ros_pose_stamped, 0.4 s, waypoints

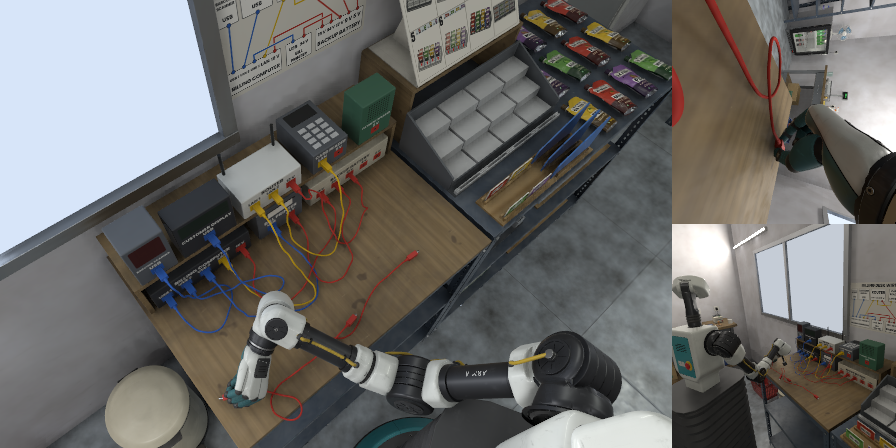R 572 -19 844, 57 42 -71, -59 81 -1, 0, tips 16 37 124, 16 60 125, 6 43 72, -10 40 64, -21 39 58. Base. Camera 331 131 1967, 14 -49 -86, -93 -35 5
pose: {position: {x: 0.5725, y: -0.0185, z: 0.8445}, orientation: {x: -0.290, y: 0.877, z: 0.116, w: 0.365}}
gripper: {position: 0.0000}
thumb: {thumb_x: 0.0156, thumb_y: 0.0369, thumb_z: 0.1238}
index: {index_x: 0.0162, index_y: 0.0598, index_z: 0.1246}
middle: {middle_x: 0.0063, middle_y: 0.0434, middle_z: 0.0724}
ring: {ring_x: -0.0099, ring_y: 0.0400, ring_z: 0.0643}
little: {little_x: -0.0211, little_y: 0.0393, little_z: 0.0577}
base: {forward: 0.0000, left: 0.0000, turn_left: 0.000}

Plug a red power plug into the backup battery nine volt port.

pose: {position: {x: 0.5725, y: -0.0184, z: 0.8445}, orientation: {x: -0.288, y: 0.879, z: 0.120, w: 0.361}}
thumb: {thumb_x: 0.0183, thumb_y: 0.0609, thumb_z: 0.1132}
index: {index_x: 0.0197, index_y: 0.0374, index_z: 0.1149}
middle: {middle_x: 0.0063, middle_y: 0.0433, middle_z: 0.0679}
ring: {ring_x: -0.0098, ring_y: 0.0399, ring_z: 0.0597}
little: {little_x: -0.0202, little_y: 0.0403, little_z: 0.0551}
base: {forward: -0.0002, left: -0.0005, turn_left: 0.000}
